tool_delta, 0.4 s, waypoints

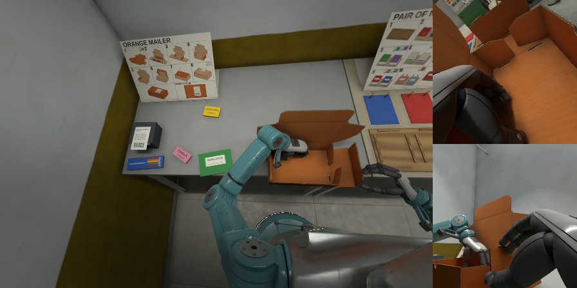R 412 738 143, -93 30 20, -8 -72 69, 44, tips 15 17 125, 21 78 125, 4 75 125. L 203 810 261, 3 100 -9, -98 1 -20, 50, tips 15 -14 125, 21 -79 125, 4 -78 125. Base. Camera 1648, -14 91 38, 99 15 0

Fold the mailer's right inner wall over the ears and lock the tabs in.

R502523523513501468501t500500500i500499500m500502500 L499503513498502499502t500497500i500500500m498489503 B500500500
